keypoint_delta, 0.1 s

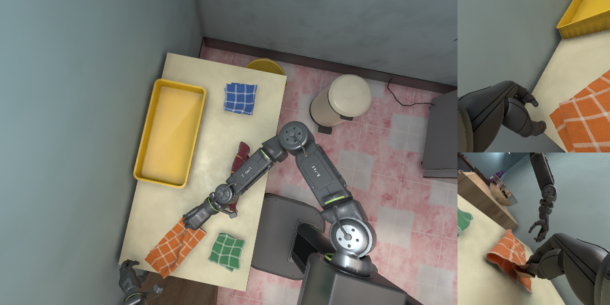R -143 956 -193, -50 81 -31, -58 -58 -57, 0, tips 11 37 104, 17 41 105, 4 41 107, -11 38 102, -23 40 91. L -313 924 -340, 6 100 -1, 76 -5 -65, 40, tips 13 -19 105, 17 -60 105, 3 -83 105, -11 -84 102, -23 -82 89. Base. Camera 995, 0 100 8, 100 0 0

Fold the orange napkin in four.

R496505504496499508496499508t506529484i499484492m500489493r500500500 L500500500497500503503500497t500500500i500500499m500500500r500500500l499499499 B500500500
